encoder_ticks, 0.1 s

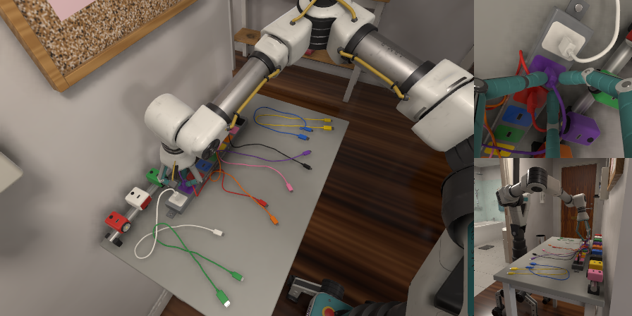R joints 110 29 -112 109 84 -74 82, 630 -75 60, 20 -8 -98, 98 -1 20, 16, tips 0 -14 200, 13 7 199, -13 7 200. Torso joints 276. Base. Camera 277 201 681, 32 -53 -79, -88 -47 -4
3295,2379,778,3289,3002,1201,2978,16,0,-14,200,13,7,199,-13,7,200,276,0,0,2048

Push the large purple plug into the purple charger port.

3299,2409,791,3294,3035,1229,2940,16,0,-13,200,12,7,199,-13,7,200,276,0,0,2048
